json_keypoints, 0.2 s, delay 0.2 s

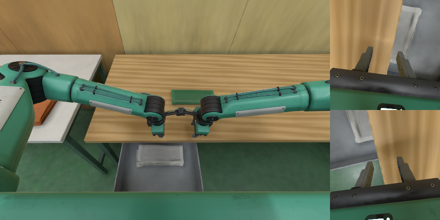R 476 -138 892, 17 10 -98, 99 -1 17, 50. L 478 17 890, 17 -9 -98, -99 1 -17, 51. Base. Head 0 52. Camera 131 -1 1487, 61 0 -79, 0 -100 0
{"right": {"points": [455.4, -150.4, 1010.1, 441.2, -137.6, 886.6, 510.1, -138.4, 898.3]}, "left": {"points": [457.4, 28.4, 1007.8, 443.0, 17.4, 884.0, 512.5, 16.9, 896.0]}, "base": [0.0, 0.0, 0.000], "head": [-0.001, 0.907]}

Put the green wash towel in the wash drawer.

{"right": {"points": [535.8, -203.1, 1007.7, 521.9, -190.7, 884.1, 590.7, -191.5, 896.0]}, "left": {"points": [537.2, -22.8, 1006.4, 523.3, -34.1, 882.6, 592.7, -34.5, 894.9]}, "base": [-0.1, 0.0, 0.000], "head": [-0.003, 0.907]}
